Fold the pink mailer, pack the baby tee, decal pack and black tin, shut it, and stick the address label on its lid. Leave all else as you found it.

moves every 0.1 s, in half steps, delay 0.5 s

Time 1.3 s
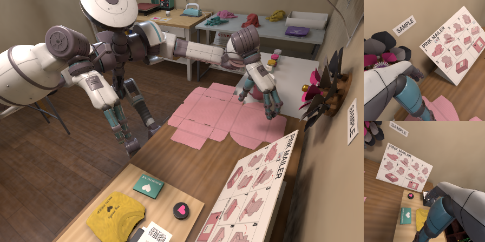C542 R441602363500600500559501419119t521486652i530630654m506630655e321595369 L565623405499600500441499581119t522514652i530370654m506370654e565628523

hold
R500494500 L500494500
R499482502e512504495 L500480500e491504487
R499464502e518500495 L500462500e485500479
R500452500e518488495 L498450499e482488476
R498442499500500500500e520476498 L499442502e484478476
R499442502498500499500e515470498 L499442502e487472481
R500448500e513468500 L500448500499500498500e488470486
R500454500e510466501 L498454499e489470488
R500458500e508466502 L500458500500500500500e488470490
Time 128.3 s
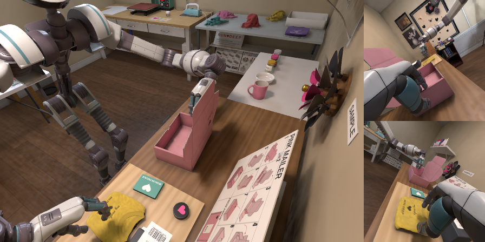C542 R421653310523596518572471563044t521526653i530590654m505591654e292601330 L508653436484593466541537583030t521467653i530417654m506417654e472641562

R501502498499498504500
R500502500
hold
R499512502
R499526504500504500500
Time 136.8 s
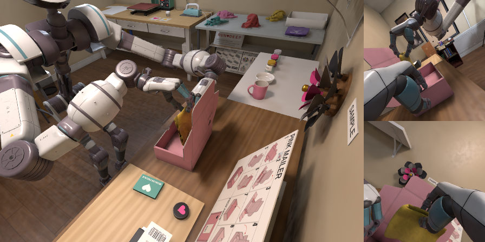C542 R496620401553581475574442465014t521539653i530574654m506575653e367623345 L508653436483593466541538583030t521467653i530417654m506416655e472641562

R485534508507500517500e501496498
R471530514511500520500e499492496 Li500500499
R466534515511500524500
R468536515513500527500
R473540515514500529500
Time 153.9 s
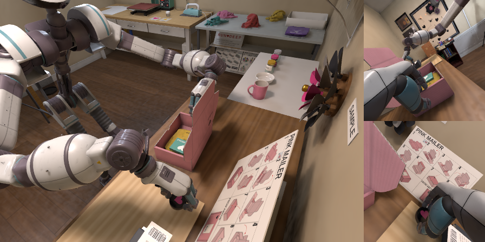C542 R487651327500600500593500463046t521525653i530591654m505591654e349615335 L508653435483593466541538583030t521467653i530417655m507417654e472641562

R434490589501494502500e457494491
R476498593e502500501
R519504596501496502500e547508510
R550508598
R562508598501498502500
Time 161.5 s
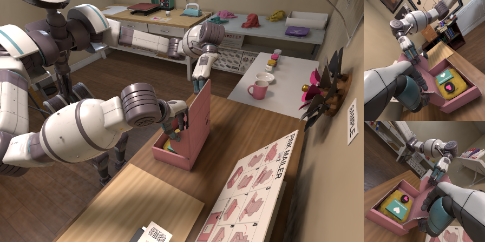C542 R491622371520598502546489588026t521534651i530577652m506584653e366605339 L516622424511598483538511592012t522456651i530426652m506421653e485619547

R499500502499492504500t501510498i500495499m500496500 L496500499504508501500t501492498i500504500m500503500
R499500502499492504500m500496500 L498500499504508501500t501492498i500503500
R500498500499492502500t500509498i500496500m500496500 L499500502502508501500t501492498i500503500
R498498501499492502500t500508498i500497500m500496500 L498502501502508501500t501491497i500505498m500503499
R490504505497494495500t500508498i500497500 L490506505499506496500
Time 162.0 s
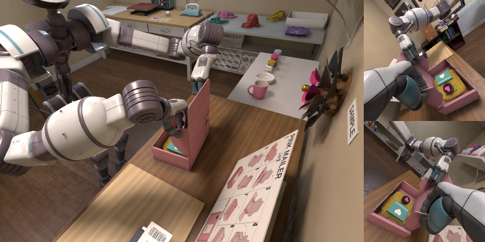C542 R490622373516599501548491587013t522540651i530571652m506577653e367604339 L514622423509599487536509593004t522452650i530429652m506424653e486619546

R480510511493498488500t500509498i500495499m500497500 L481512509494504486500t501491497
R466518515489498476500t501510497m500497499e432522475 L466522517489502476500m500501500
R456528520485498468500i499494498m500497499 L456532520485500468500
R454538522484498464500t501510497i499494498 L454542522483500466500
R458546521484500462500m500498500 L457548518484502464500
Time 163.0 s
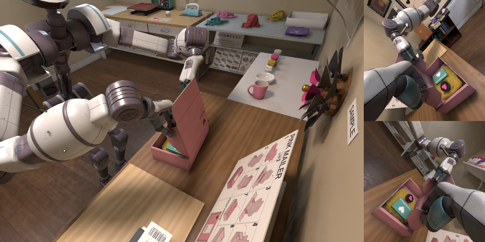C542 R481627377534594491540494591000t522547651i529566652m506568652e353609335 L505626428528594479543507590000t522450650i530431652m506429652e482624558

R478558510484498464500t502512497 L479560508483502466500
R483550509486498471500m500499500e437524508 L483550507488502471500i499505499
R489536507490498478500 L488538505492500479500
R497520503495500488500i499491497 L495522503495500488500t503490497i500506498
Rt502513496m500498500 Lm500501500
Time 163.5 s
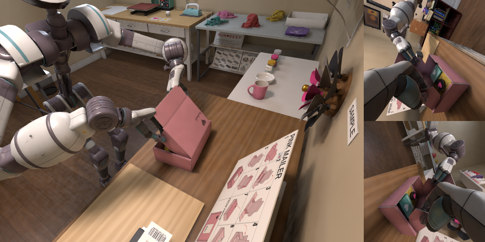C542 R474637380559578479539495592000t522547651i530565653m506566652e329619333 L498636431554577467546506589000t522450650i530431652m506429652e472633576

Li500506498
R502502501
Rt502510497i500493497 Lt503489497
Rt501503499i500498499m500500499 Li500507498m500502500
Rt501500500i500501500m500501500
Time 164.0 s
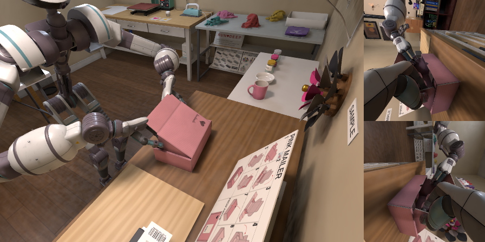C542 R470647382577557472537496593000t522547652i530565653m506566652e315625335 L494647433572557459547504588000t521450651i529431653m506429652e462641586

Rt500499500 Lt504489496
Ri500501500m500502500 Lt504488496i500508497m500503499
R502502499t500500499i500501500m500502500
Rt501498499i500504500m500504500
Rt501494500i500509501m500509501 Lm500502499
Rt501493501i500510501m500509501
Rt500493501i501507501m500507501
Rt500498501i501504500
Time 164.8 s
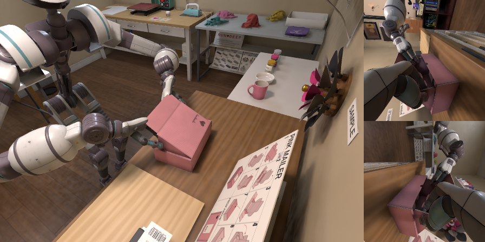C542 R469647383577557472537496593002t521544652i529566653m506566653e315625335 L493647433572556459547504588000t521450651i530431653m506430653e462641586

Rt500501500
R494498500t500503500i500501500
R475488507
R454478515t500498500i500503500m500504500
R437468516501504502500t500494500i500507500m500507500
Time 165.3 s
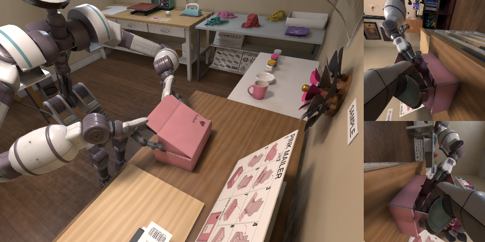C542 R470647383577557472537496593018t522537653i529575654m506576654e315625335 L493646433572556459547504588000t521450651i530432653m506430653e462641586

R430466510505512506500t500491500i500510500m500510500
R433468488511526512500t500489500i500511500m500511500
R439472467517538520500t500488500i500511500m500511500
R444474456520546523500t500488500i500511500m500511500
R453472455522548523500t500488500i500511500m500511500
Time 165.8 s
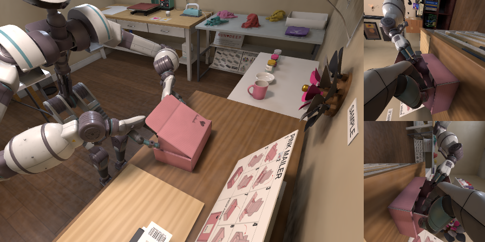C542 R466646383577557472537496593020t522538653i530578654m506578654e311624334 L494647433572556459547504588000t521450651i530432653m506430653e462641586

R468466461528546519500
R488456469531544514500
R504450478535544508500 Lt505488496i499509497
R512446483538544505500
R513444483539544503500
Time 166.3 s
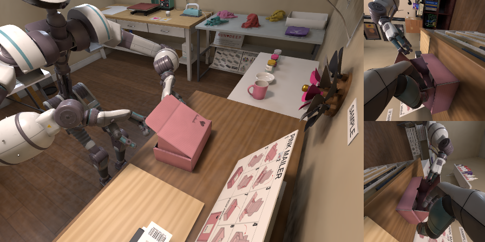C542 R449638381564567463556493583049t521524653i530593654m506593654e299618333 L493646433572556459547504588000t521450651i530432653m506430653e462641586

R515442484539542503500
R522448490537542503500
R531456501535540500500e565510501
R556470523531534495500
R577482544528530490500 Lt504490497i500506498m500501500
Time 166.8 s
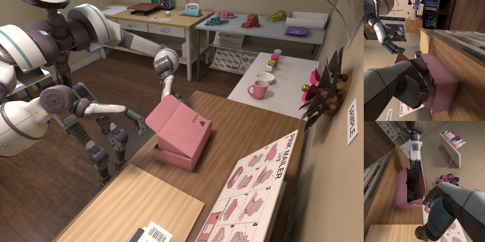C542 R443627372537586465586482547068t521514653i530602654m506602654e303617332 L493647433572556459547504588000t521450651i529432653m506430653e462641586

R588494560525528487500 Lt501497499i500502499
R591498565521526487500 Lt500501500i500499500m500499500
R579506578512520487500
R565512590506514487500 L500502500t500501500i500499500m500499500
R552520599500508487500e584540546 L487494509i500499500m500499500
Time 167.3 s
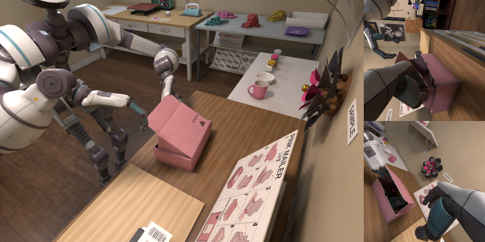C542 R450615372527595484596474506068t521514653i530602654m506602654e319620333 L493646433572556459547504588000t521450651i529432653m506430653e462641586

R544522597497504489500 L471484519t501503500i500497500m500497500
R531516576 L455472532501498502500t501507500i500494500m500495500
R518512551499502496500 L447462545502496507500t501508501i500494501m500495501
R508506523 L467458561507488519500t500507501m500496501
L498462575511482533500t500501501i501499501m500500501
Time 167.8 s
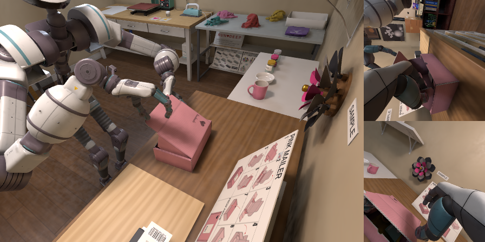C542 R471615391535594493592465482068t521514653i530602654m506602654e347633343 L494647433572557459547504588002t521452652i529430654m506429653e462641586

L533466572516478543500t500497501i501504500m500504500
Rm500500501 L556474558521480548500i501505500m500505500
Rt500497501 L582482525524486551500t500496500i500505500m500505500
L600488493524494553500t500495500i500505500m500505500
L611492471523498555500i500505500m500505500
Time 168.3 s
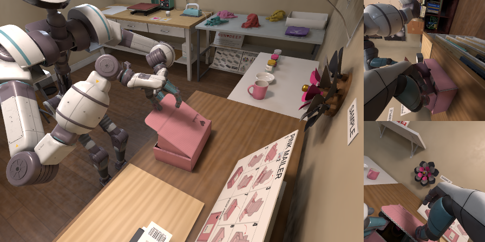C542 R478618407539591491589460479067t521515653i530602654m506602654e360639351 L484640442570562463544505590016t522459652i529423654m506423654e461637593

L612494463524500553500t500496500i500506500m500505500
Rt500498500 L599498448520500546500t500496500i500505500m500505500
R500500500 L589502433514500536500t500496500
L581508418511500526500t500496499i500504499
L575512410509498519500t501489496i499508497m500503498
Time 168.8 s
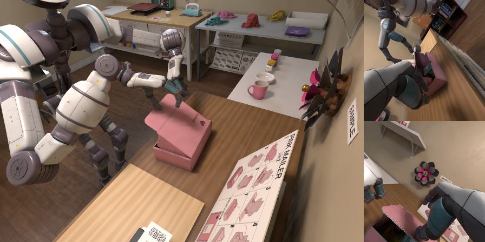C542 R478618407540591491589459480067t521514654i530602654m506602655e360639351 L498635454542589484529503596006t522455653i530429655m506429654e469625590

Rt500498499 L568514406507498517500t501485495i499511496m500505498
L556516404506500514500t501490497i499508497m500503499
R499502502 L526520401505502512500t501498500i500503499m500500501
R497510503t500497500i500502501m500502500 L493526400504504507500t501500499i500502499
R490532512499500496500t500493500i500506500m500505500 L467530400503504505500m500499500
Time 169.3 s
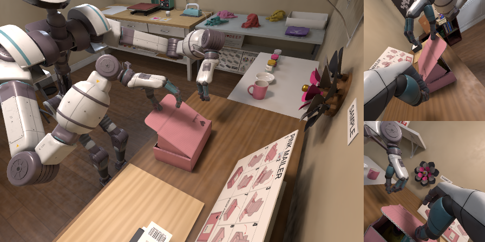C542 R478618407539591491589460480068t521513654i530602654m506602655e360639351 L521636441505600498530501595000t522450653i530434655m506436654e482623557

R485556521498500491500t500497500i500501500m500501500 L457534406503504505500t500498499
R482578524497500489500t501494500i500503500m500503500e445550515 L457534427501504502500e489506447
R483588522497500489500i500501500e435552516 L462532451
R487590517497500489500t501492500i500505500m500506500e430554517 L471528477500500500500
R490584512498498487500t501490500i500507500m500508500e434550520 L476524489
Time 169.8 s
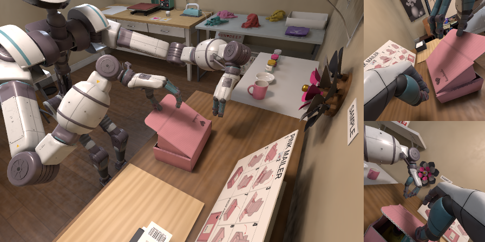C542 R478619407539591491589460480069t521512653i530603655m506602655e360640351 L530641416490599503531500595000t521449653i530435655m506437654e486618524

R499570504497498489500t501486500i500510500m500510500e445540517 L487514496i500502499
R507556498498500491500t501484499i500511500m500511500e460530515
R515544492498500493500t501483497i500509500m500511499e478518512
R520542489t500483496i500507500m500508500
R517528491i500505500
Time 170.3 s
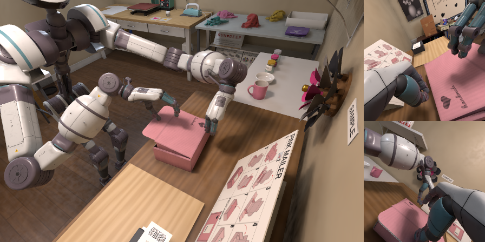C542 R475637412547588489585452480081t521506653i530607655m506608655e347651355 L520649400487599505534500594000t521450653i530435655m506437654e483620512

Rt500496499m500502500
Rt500501500
Rt499504501
Rt499505502
R502510499t499506502
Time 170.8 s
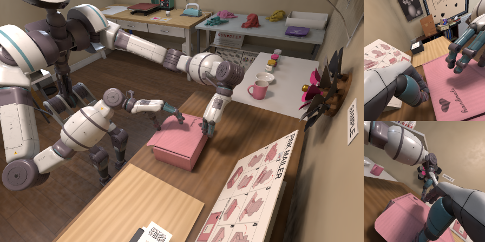C542 R477649412553584488582446482117t522485651i530623655m506624654e339658358 L518650400487599505534500594000t521450653i530435654m506437654e483622512

R502512499500500500500t499506502
R488512505501500502500t499507502 Lt501497499
R471510514502500507500t499507502
R458506523502500513500t500505502 L501502496
R453498524502500520500t500503501e509488492 L502506492
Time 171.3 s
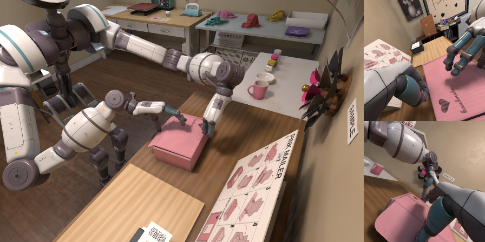C542 R477650411552584488582446482119t522484651i530626655m506625655e339658358 L518650400487599505534500594000t521450653i530435654m506437654e483622512

R463492520503500518500e516484490 L503514489
R475492513504500514500t500499500 L502522488
R488496507503500509500t500498499 L497524491
R495496503501500504500t500498499 L495520494
hold
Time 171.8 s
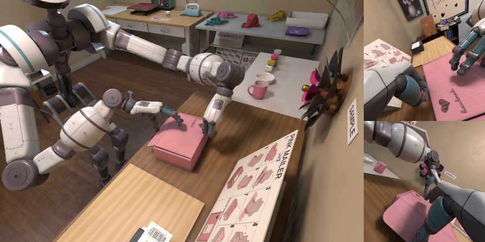C542 R473652413549587489585450481113t521492653i530626655m506625655e338658358 L519650399487599505534500594000t521449652i530435655m506437654e483622512

hold
hold
hold
R507510498502500507500t500499500
R516516496504500514500
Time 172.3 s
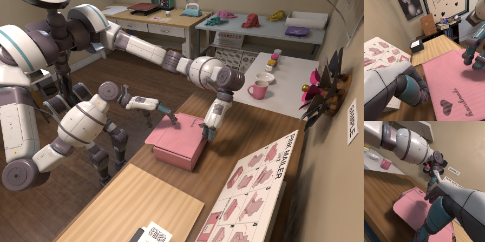C542 R466651417538592492590461480113t521491653i530626655m506626654e341656357 L519655397487599505534500594000t521449652i530435655m506437654e482623510

R525518493504500516500t500499500
R530514492502500513500 L500502500
R526500491500500500500
R522486490498500487500
R521478487496500484500
